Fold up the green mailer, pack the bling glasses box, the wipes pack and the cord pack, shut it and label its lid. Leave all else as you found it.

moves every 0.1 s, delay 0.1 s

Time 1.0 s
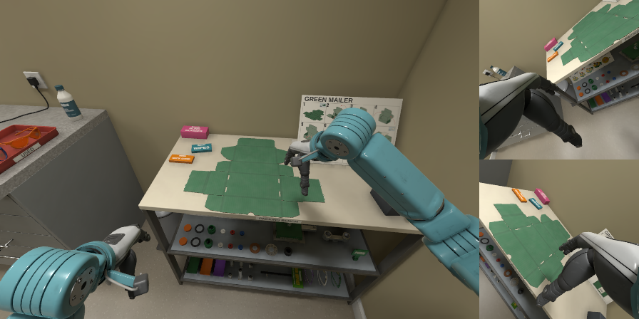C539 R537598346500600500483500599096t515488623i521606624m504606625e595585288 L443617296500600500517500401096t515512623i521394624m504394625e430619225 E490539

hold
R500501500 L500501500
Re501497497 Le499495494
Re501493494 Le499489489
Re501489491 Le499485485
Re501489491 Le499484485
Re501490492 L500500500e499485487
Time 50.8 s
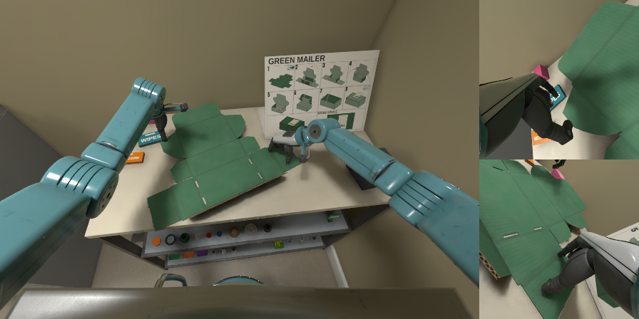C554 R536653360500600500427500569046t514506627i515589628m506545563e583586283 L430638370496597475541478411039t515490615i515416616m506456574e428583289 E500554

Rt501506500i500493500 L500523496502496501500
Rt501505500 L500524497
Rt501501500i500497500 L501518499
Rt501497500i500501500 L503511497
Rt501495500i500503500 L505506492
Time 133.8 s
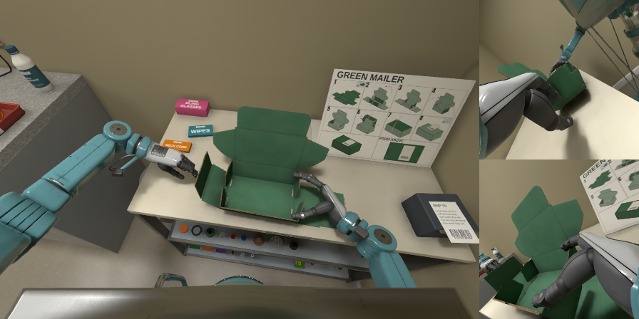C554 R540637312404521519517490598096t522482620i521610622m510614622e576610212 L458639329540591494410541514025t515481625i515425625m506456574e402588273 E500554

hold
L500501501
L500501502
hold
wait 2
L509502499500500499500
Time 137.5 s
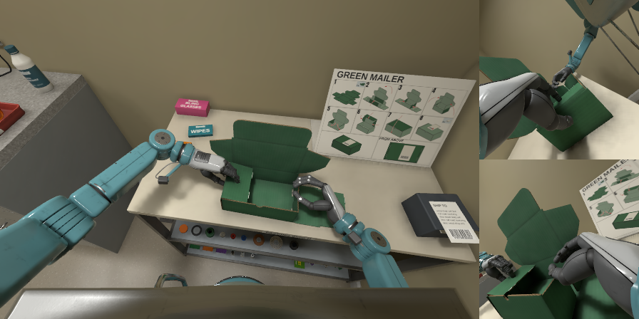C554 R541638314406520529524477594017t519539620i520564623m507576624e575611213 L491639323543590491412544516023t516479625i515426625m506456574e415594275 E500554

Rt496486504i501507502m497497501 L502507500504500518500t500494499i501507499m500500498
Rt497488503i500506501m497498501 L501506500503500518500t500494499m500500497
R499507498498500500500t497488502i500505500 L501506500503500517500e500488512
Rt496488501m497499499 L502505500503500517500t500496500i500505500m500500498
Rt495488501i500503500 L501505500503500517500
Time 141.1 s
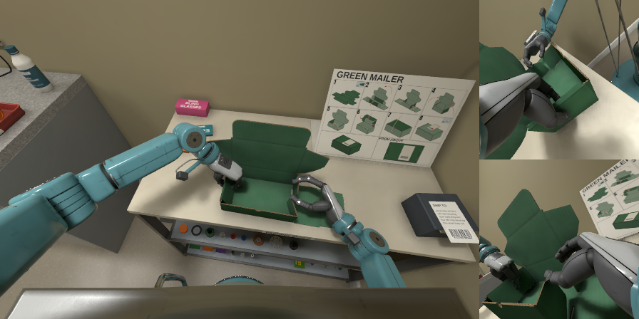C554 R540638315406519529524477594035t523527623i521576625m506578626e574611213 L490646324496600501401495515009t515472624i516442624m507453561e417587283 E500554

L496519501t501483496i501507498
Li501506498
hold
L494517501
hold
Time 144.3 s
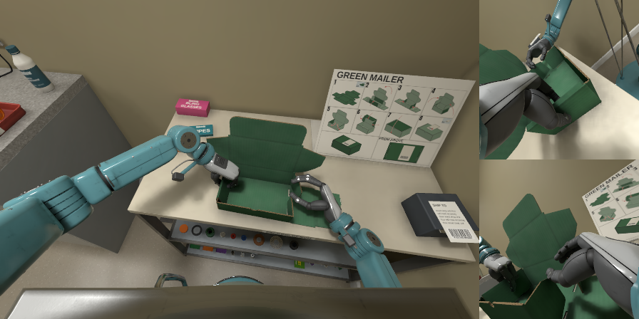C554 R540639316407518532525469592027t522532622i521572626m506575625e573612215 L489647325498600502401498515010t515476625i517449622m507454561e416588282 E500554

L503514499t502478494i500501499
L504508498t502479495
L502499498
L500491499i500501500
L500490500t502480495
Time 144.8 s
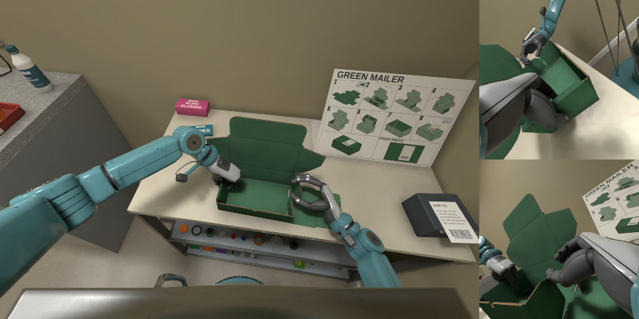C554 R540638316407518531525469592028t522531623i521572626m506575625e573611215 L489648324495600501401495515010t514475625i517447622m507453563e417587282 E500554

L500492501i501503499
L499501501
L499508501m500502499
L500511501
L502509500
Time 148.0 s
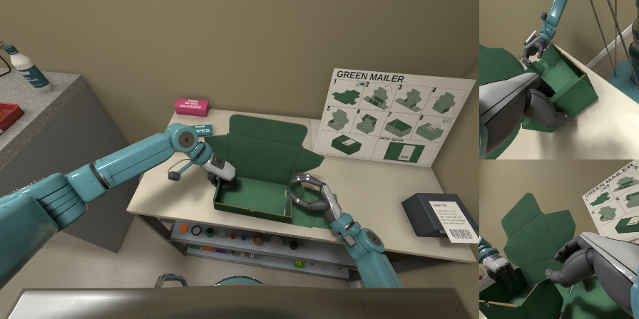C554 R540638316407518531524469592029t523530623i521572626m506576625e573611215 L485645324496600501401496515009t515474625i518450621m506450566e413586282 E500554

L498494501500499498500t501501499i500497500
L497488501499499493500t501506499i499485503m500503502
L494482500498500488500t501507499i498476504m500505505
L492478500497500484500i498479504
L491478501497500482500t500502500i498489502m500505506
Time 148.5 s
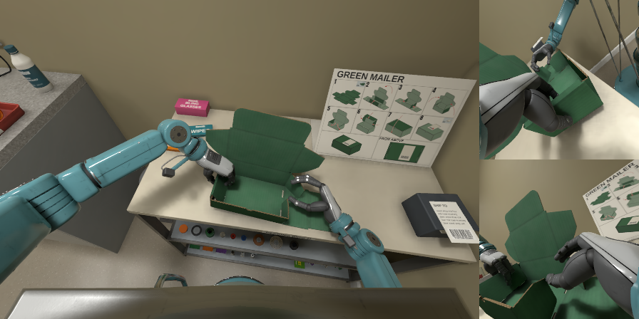C554 R539639315407518531524468592037t515523624i521572626m507577625e573611215 L484638323508600499401508515025t516482624i516430624m506454570e408586279 E500554

Rt500499500 L485485502497500481500t500499501i499496501m500502504
L478493504497500483500m500500502
L483498503498500489500
Li500501500
Li500502500
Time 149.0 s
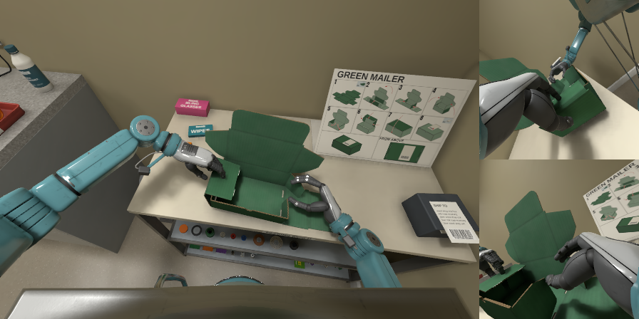C554 R539639315407518531524468592038t515522624i521572626m507577625e573612215 L478632324534594495407535514028t516481625i515422626m506456574e403588274 E500554

Rt500501500i500499500 L501501501i500503500
Rt500502500 L500502501
L499508501i500503500
Rt500501500 L498513501
Rt500499500 L498516501i500503500
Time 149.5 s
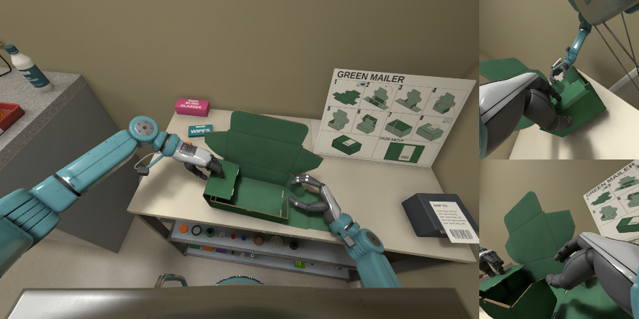C554 R539639315406518530524468592036t515523624i521572626m507577625e573612215 L478634324534594495407534514026t516481625i515424626m506456574e404588274 E500554

Ri500501500 L499516501
L499516500
Rt500499500 L499516500
L498515501i500506499
L498515501i501509499
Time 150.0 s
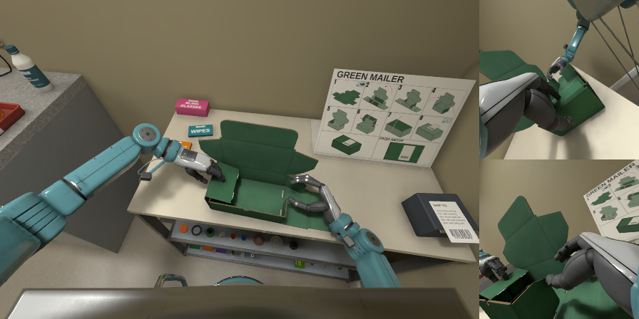C554 R539639315406518530524468592038t515522624i521572626m507577625e573612215 L477639325536593495408536514029t516481625i515419626m506456574e406590274 E500554

Li501511499
L499514500i501513500
Li501515500
Li501516500
Rt500501500i500499500 Li501518499
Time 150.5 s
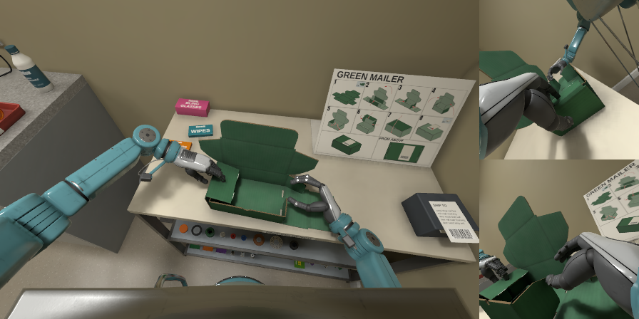C554 R539639316406518530524468592038t515522624i521572626m507577625e573612215 L477639325538593495409538514029t516481625i515418625m506456574e406591274 E500554

Li501519499
Li501520498
R500505501 Li502520498
R495504502t500499500i500501500e501499499 Li502521497
R491503503e502499499 Li502521497
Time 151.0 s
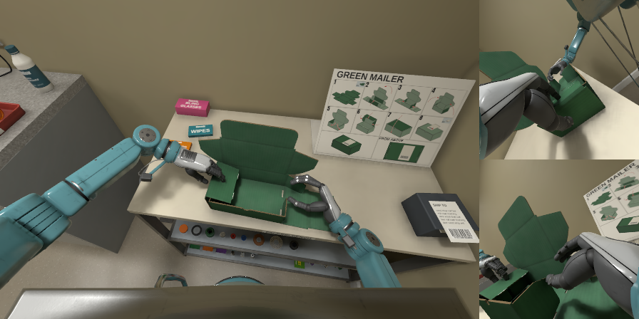C554 R539639316407518531524468592037t515523624i521572626m507577625e573612215 L478639325538592495409538514028t516481625i514420626m506456574e406591274 E500554

R488502503e502499499 Li502522497
R488500503e502499499 Li503523497
R491496502
R494488500498500500500 L495514501i503524496
R495477496 Li502525496
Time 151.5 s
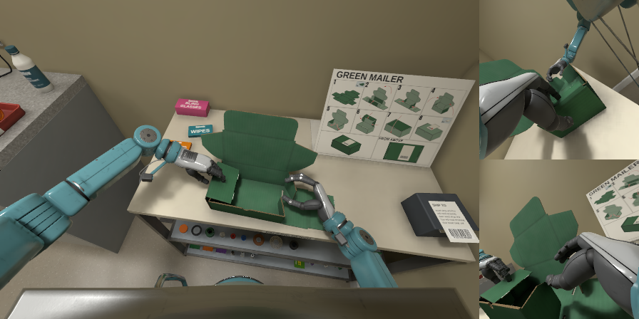C554 R534637316407519531524469592037t515522624i521573626m505575625e574611214 L478639325538592495409538514028t516481625i515421626m506456574e406591274 E500554

R495474494498500495500t500498500i500501500 L495510500i502526496
R493483495497500488500 L496503500i502527495
R492491498497500484500t500499500 L499493500
R491492499497499483500e560477516 L504477500t500498500i501506498
R490491498498499485500 L503478499i500499500
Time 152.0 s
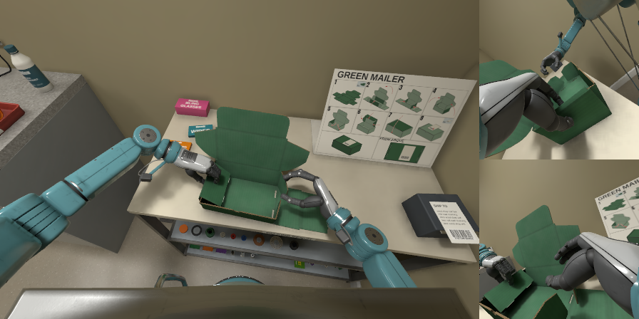C554 R531629313412536530519470593038t515520624i521573626m504573625e593604211 L477637324534594495407535514017t515483625i517445621m506456574e405589273 E500554

R493492498499500488500e575455556 L502489499i499487503
R499498498498501492500e550461548 Li498483504
R503503498498501495500 Li498485503
Li499489502
Li499492501
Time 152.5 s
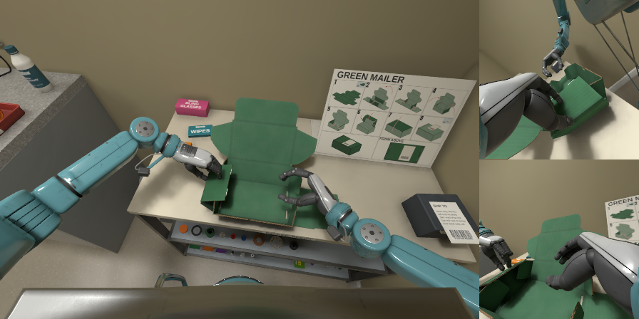C554 R529627312419551529514470594038t515520624i521573626m504573625e615590229 L478633324534594495407534514023t516480625i515429625m506456575e404588274 E500554

hold
Li500497500
hold
Rt500495501i500506501m500494497 Li500500499
Rt500484502i498518502m500482485 Li500502500
Rt501478501i496525500m501472466 Li500503500
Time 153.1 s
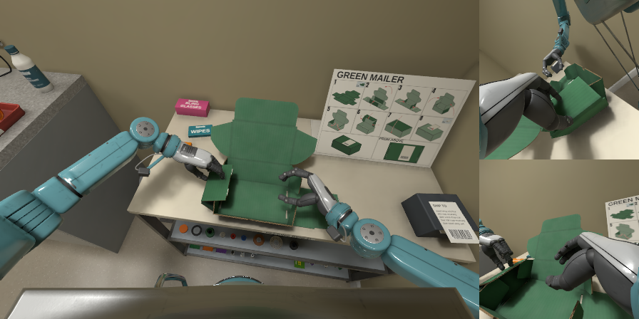C554 R529627312419551529514469594041t515518625i521577626m504569623e615590229 L478633324534594495407534514026t516480625i515423625m506456575e404588274 E500554

Rt501477499i495523497m502478460 Li500503500
Rt500482497i496514496m502490468 Li500503500
Rm501497486
Rm500499494 Li500503500
Ri500503499m500500497 Li500503499
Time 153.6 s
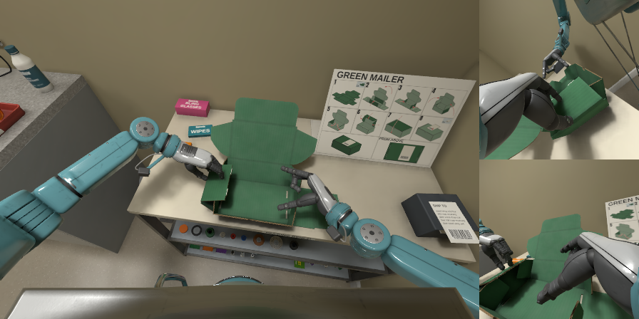C554 R529627312419551529514469594068t515489624i515602625m506543578e614590229 L478633324534594495407534514025t516480625i515425626m506456574e404588274 E500554

Rm500501497
Rt500499500
hold
hold
R504500502495500506500 L506488495500498501500t499504500i500497500e492496500
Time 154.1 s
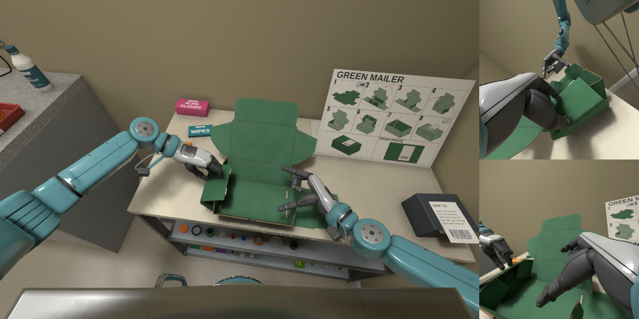C554 R529627312419551529514470594072t515488623i515604624m506544574e614590229 L478633324534594495407534514024t516480625i515427625m506456574e404588274 E500554

R507501503490500513500 L511477490499495501500t499509500i500491500e487493498
R508502503488500516500 L513479490499490502500
R509502502488501516500 L512490492498485503500t500506500
R509503503488501515500 L511496494497482504500
R508502503489501515500 L511497495497481504500
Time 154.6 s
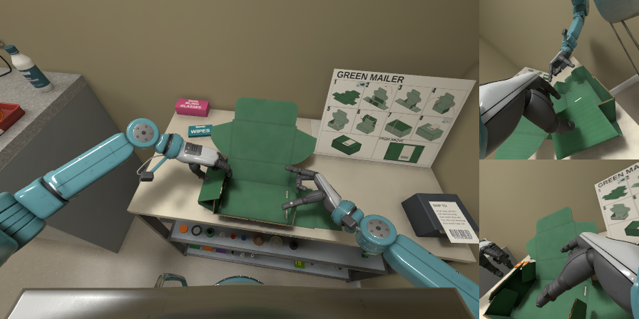C554 R533627314408533520519493598072t515488623i515604624m506544574e608595221 L484626320530595499405530493037t515489625i515418625m506456574e398586271 E500554

R506502503491501513500 L511497495497481504500
R505501502493500509500 L512496494497481504500
R503501501496500505500 L512496494497481504500
L512497495497481504500
L512498496497482504500
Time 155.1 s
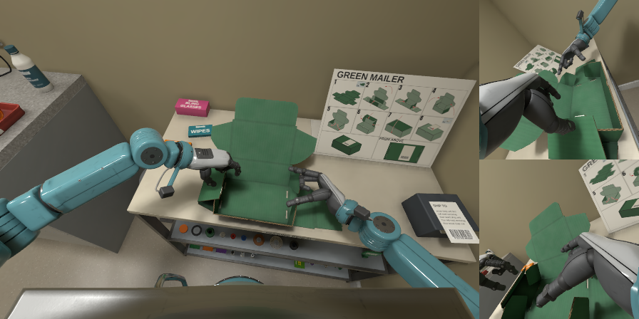C554 R535627314404521518520507598072t515488623i515604624m506544574e605598219 L490624317522598503411521460038t515489625i515418625m506456574e397588269 E500554

L512498497497481504500
L512499498498481505500
L512500498498481505500
L512501499497481504500
L512502499497481504500
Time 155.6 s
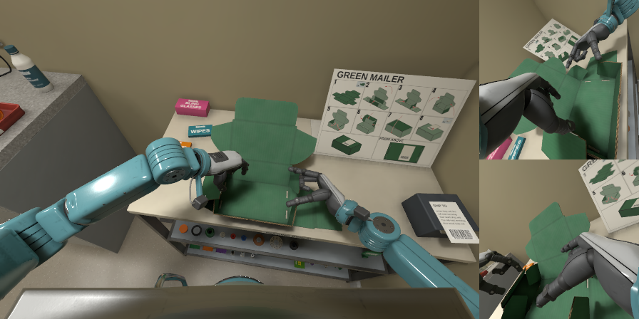C554 R535627314404521518520507598072t515488623i515604624m506544574e605598219 L496624316513599503428512431038t515489625i515418625m506456574e408595268 E500554

L512504499498481505500
L512504500498481505500
L512505500497481505500
L512506501497482504500
L514509502498484504500
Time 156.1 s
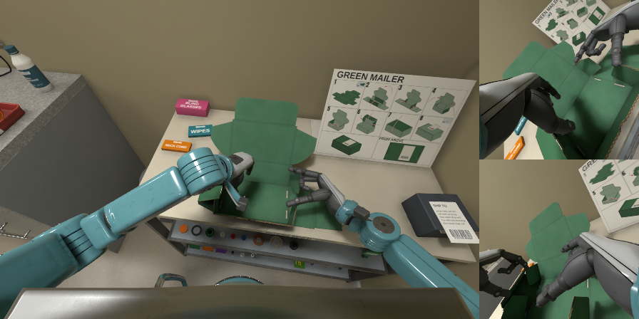C554 R535627314404521518520507598072t515488623i515604624m506544574e605598219 L502626316504600501456503410038t515489625i515418625m506456574e424602268 E500554

L515515502499486504500
L511531501499492502500
L504547501
L500555500500500500500
L499553500e498506488
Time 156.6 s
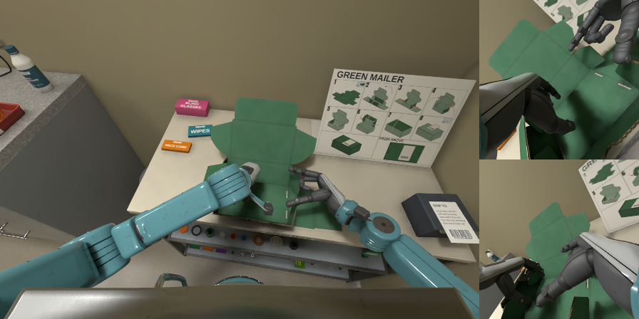C554 R535627314404522518520507598072t515488623i515604624m506544574e605598219 L506644317500600500468500405038t515489625i515418625m506456574e432606263 E500554

L500540500e499504493
L499525500
L500512499
R500500501 Lt502498500
Lt502497500i500499501
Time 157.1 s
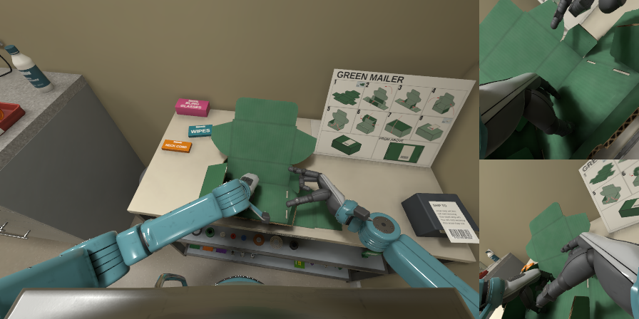C554 R535627314404521518520507598072t515488623i515604624m506544574e605598219 L506654318501600500467500405040t513491624i515418625m506456574e432606262 E500554

Lt503497500
Lt503496500
Rt500497499i501505498m500501505
Rt500489495i502513494m499510521 Lt504495500i501499500
Rt500482489i504522487m497544539 Lt504495501
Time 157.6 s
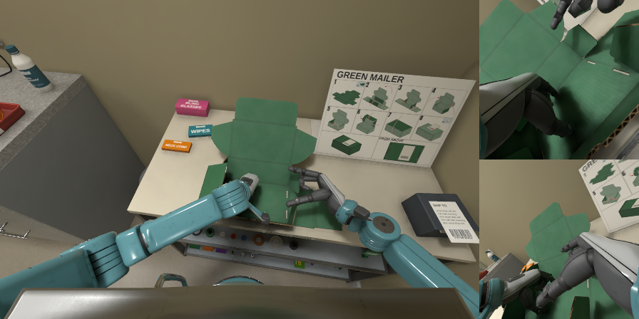C554 R535627315404521518520507598077t515484622i516608623m505545582e605598219 L506653318501600501467501406040t513492624i515418625m506456574e432606262 E500554

Rt500481486i505521485m498577529 Lt505494501i501498500
Rt503486488m499575509
Rt500493493i502508492
Ri501504496 Lt505494501
hold
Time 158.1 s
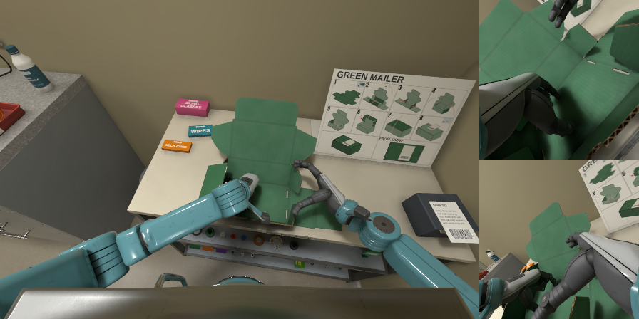C554 R535627315404521518520507598096t516464607i521630608m504629608e605598219 L506653318501600500467500406039t514491624i515417625m506456574e432606262 E500554

R501503502i500500499 Lt505493500
R501515505502500500500 Lt504496500i500501500
R502526508504499499500e469521498 Lt502493500i500507500m500500498
R501523503501499500500e480512500 Lt502488499i501512499m500500497
R500512497497500501500e498501499 Lt502487499i501513499m500500497
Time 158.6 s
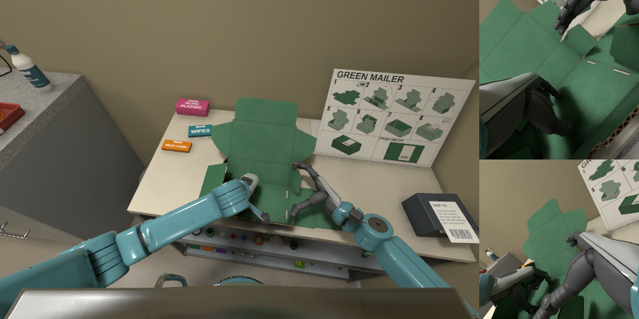C554 R535635316404521518519504598096t515464607i521630607m504630608e597603218 L506653318501600500467500406040t514491624i515418625m506456573e432606262 E500554

R499504492497501500500e504497494 Lt502488500i501510500m500500497
R498502489t500501500i500499500m498499501 Lt502489500i500504500m500500497
R498502489501500500500m497497502 Lt502492500i500501500m500500497
R498504489504500500500t500499500i500501500m496497502 Lt502495500i500499500m500500497
R499510493506501499500t500499500i500501500 Lt502497500i500498500
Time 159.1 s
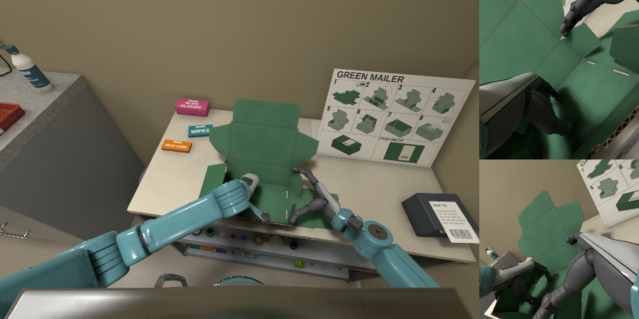C554 R535635311404521519520501598096t515465607i521629607m507632607e594604213 L506653317501600500467500406034t513488624i515423625m506456568e432606262 E500554

R499514498508500498500t500502502i500498502m496495504 Lt502498500i500497500
R500512499505500499500m496497502 Lt502499501i500497501m500500502
R500508499501499500500t498510507i500492504m496494503 L497510499i500497501
R501506499t496520512i499487507m496491504 L495500500t502500501i500496501m500500503
R501505500499499500500t496524513i499485507m496489504 L493489500t502502500i500494500m500500504
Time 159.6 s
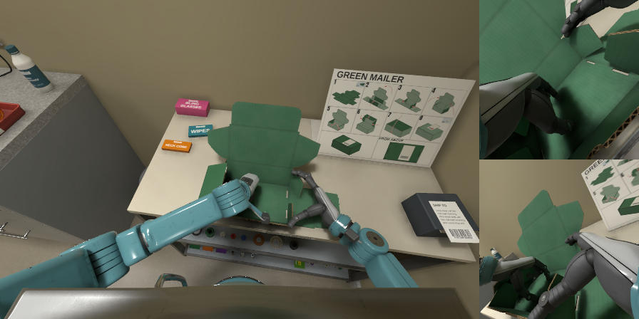C554 R535638310404521520519492598096t522469611i521622612m509628609e587607212 L506653317501600499467500406034t514487625i515421625m506456569e431606262 E500554

R501505500500498500500t495521511i500488505m496491504 L492479502500498500500t501504500i500495500m500500505
Rt494517507i500492503m496492504 L493474502500497498500
R500506499500499500500t493514505i500495502 L493474502500495496500
R500506499500499499500t493512504i500496502m496494503 L493475502499493494500
R500506500500498499500t492511503i500496502m496494503 L493476501498492494500e494498500
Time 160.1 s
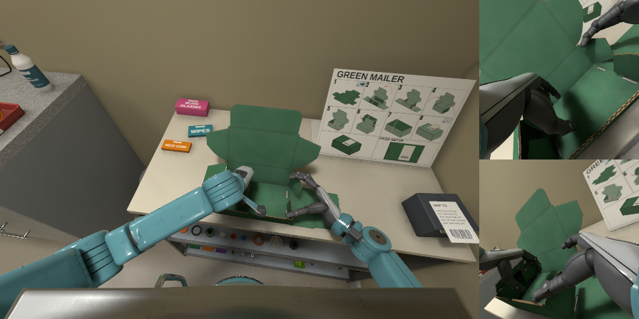C554 R535637310404521517516491598096t524493623i521608618m509620613e588606212 L502641317506600499474501403040t515490625i515416625m506456574e428606262 E500554

Rt493510502i500495503m496493504 L492477501498492494500t500497500i500503500
R499505499499499500500t493509501i500494503m496492505 L489478499499498494500t500494500i500505500
Rt494509500i500493503m496491505 L485480497501504495500
Rt494510501i500492504m496489506 L481482496503511496500t500496500i500505500
Rt494505500i500493504m496489506 L479484496504516496500t500497500i500505500
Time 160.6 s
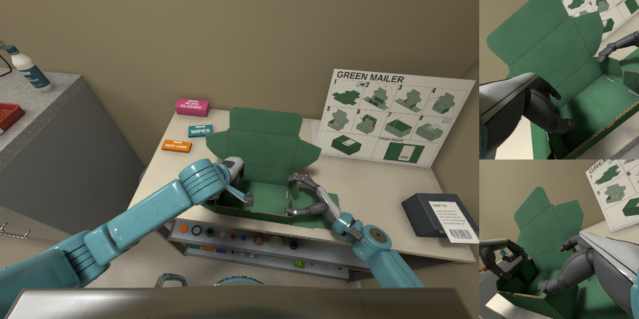C554 R535638310404521516514490599082t522508625i520598623m509612619e588606213 L496630316516599499473504404032t515485625i515421625m506456574e419604261 E500554

Rt494493500i500501502m495494505 L478484496505518496500t500497500
Rt494486499i500506500m495498503 L478485496505518497500t500498500i500503500
Rt494483498i501509498m495501501 L478485496504518497500t501488498i501513498m500500498
Rt494486497i501508498m495501500 L478485496504518497500t500497500i500504500m500501500
Rt494489497i500506498m495501500 L478485497505518496500t500501500i500497500
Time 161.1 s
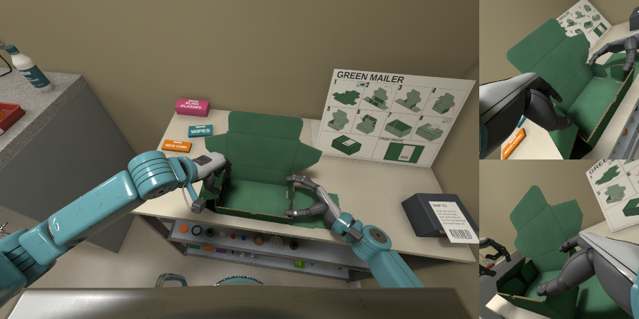C554 R535637310404521516514490599096t522495624i521604623m509610622e588606213 L484621314522598502444514418018t516477624i516432625m506456573e398595259 E500554

Rt494492497i500504498m495501500 L479485497505519496500m500500501
Rt493494498i500503499 L478486498504519497500
Rt493495498i500503499 L477487500504518497500
L475491503504518496500
L474495506504518496500
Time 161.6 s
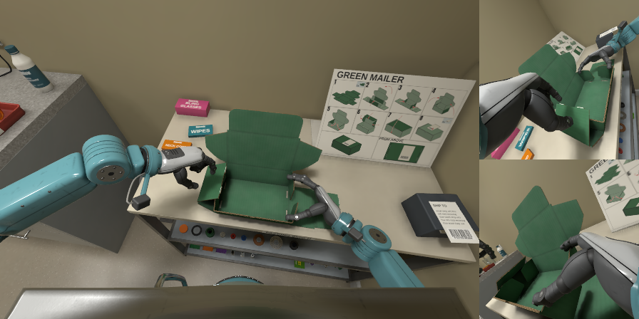C554 R535637310404521516514490599096t522485621i521609622m509613622e588606213 L472614313529596502421525443026t515481624i516425625m506457574e381579257 E500554

L473499510504518497500
Rt494502501i500499501 L474502512504518497500
Rt494503501m495497501 L475505513505519497500
L477508513505519496500
Rt494501500 L483514512505519496500
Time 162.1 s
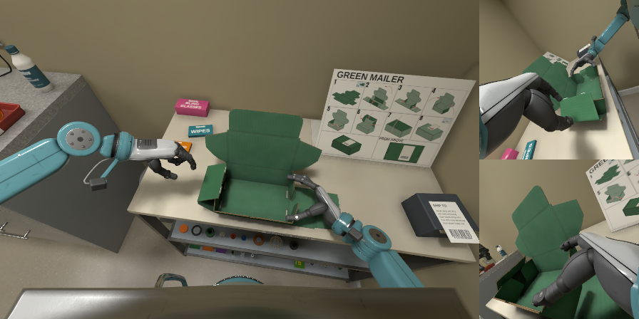C554 R535637310404521516514490599096t522486621i522609623m509613622e588606213 L459615319535594500409534474026t515481624i516425625m506457574e379575258 E500554

Rt493499500i500501499m495498501 L488520511505519497500
L495524510505518497500
Rt493498499 L500527509505517497500
Ri499502499 L503534507504514498500
Rm495498501 L503538506503511499500
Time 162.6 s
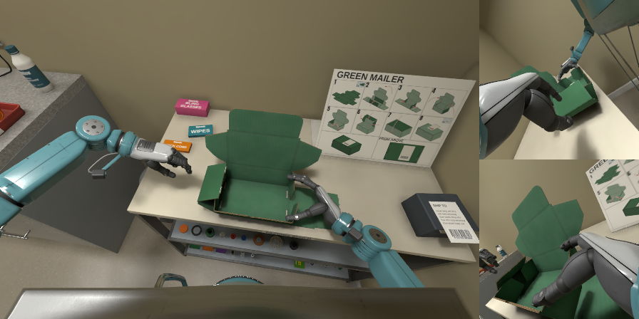C554 R535637310404521516514490599096t522484621i522610622m509613622e588606213 L456628323540591496409541506026t515481624i516425625m506457574e390583266 E500554

L502526504
Ri500501500
hold
hold
L504517501499500495500
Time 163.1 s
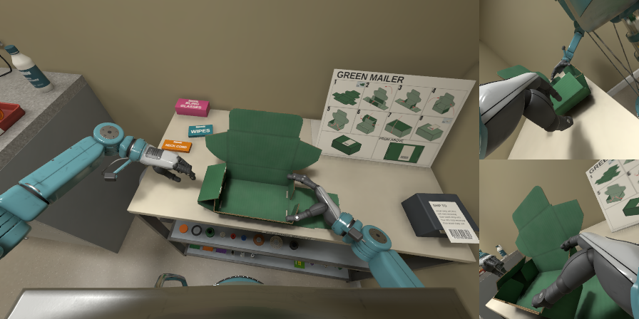C554 R535637310404521516514490599096t522484621i521611621m509614622e588606213 L457635324540591495409541511026t515481624i516425625m506457574e394585268 E500554

L508531501499501491500
L514522500499501492500
L517504499499500494500
Rt494500500 L519494498499499492500
L520492497499499490500
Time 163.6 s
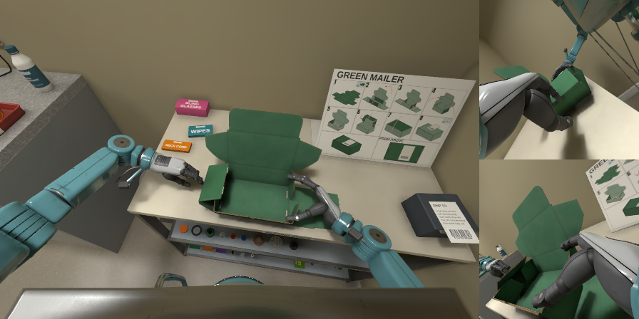C554 R535637310404521516514490599096t522483620i521611621m509614622e588606213 L464641324553584493416554510026t515481624i516425625m506457574e402591269 E500554

L522492497499500489500e509506500
R501506500t494506503i500495503m495493503 L522494497499500489500i499500500e510506501
Rt494515505i499489504m495490503 L522496497499500491500
R502506501499500500500t494529507i499479506m495483504 L521498497499500494500
R502506501499501500500t495534505i499477505m495482503 L517498498499500497500
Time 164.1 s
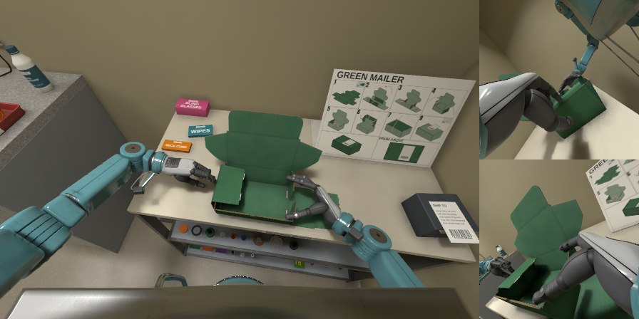C554 R536637310404521516514490598091t522496625i521597627m509606624e588606213 L476638322567574492427567509026t515481624i515426625m506457574e408595269 E500554

R501506501t495530501i500482501m496483501 L511499499
R500506501499501501500t496519498 L507500499
R500506501499501500500t497511497i500495498m496492500 L505500500500500501500
R500506502499501500500t497506497i500497498m496494500 L504500500
R500506501500501500500t496499499i500500499m497496500 L503500500500500501500t500499500
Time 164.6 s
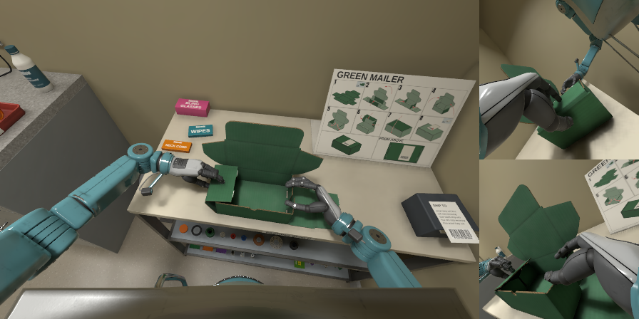C554 R536638311404521518516488598041t520527625i521577627m508589625e586607213 L480637321567574491427567509026t515482624i515425625m506457574e409596269 E500554

R500506501500501500500t496492500i500505499m497499500 L503500500
R500506501499501500500t495492500i500500499m497492500 L503500500500500501500
R500507501500501500500t494486500i501503499m497494501 L504500500
R500507500501502499500t494490499i501499499m497491500 L504500500500500501500
R499508500t492484499i500506499m496499500 L504500500
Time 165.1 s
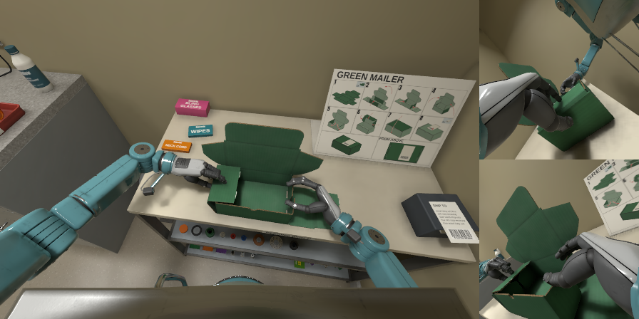C554 R536637312404520521518485597046t522520625i521579626m507582626e584608212 L481637321566575492425566509026t515482624i515425625m506457574e409596268 E500554

R499508499501501499500t490489499i500501500m496495500 L503500500501500501500
R499509499502501500500t488489499m497497500 L504500500t499498500
R499510499502502499500t490498500i500497500m498496500 L504500500500500501500
R499511499503502499500t492505500i500497500m499498500 L504500500
R499511499504502499500t493516498i500490499m499495499 L504500500500500502500t500499500
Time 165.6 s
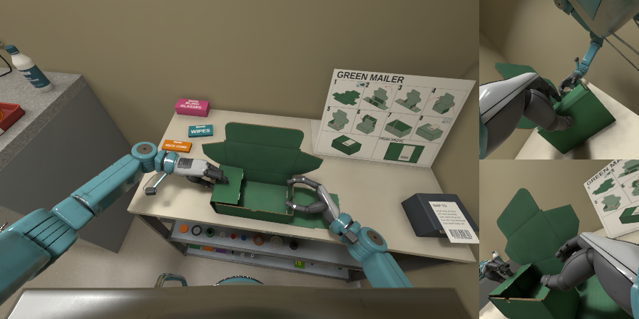C554 R536638313405520525521480596045t524519624i521579625m505579625e581609212 L483637321564576492424565509025t515481624i515425625m506457574e409596268 E500554

Rt494523494i499483497m499490498 L507501501501502508500
Rt492515496i500488498m499491498 L510503501502503515500
Rt492501499i500496499m498494499 L510505501502503518500t501494499i501505499m500500499
Rt492490503i500504501m498497500 L507506500503502518500t500492499i501507499m500500498
Rt492488503i500506501m498498500 L504507500503500518500m500500497
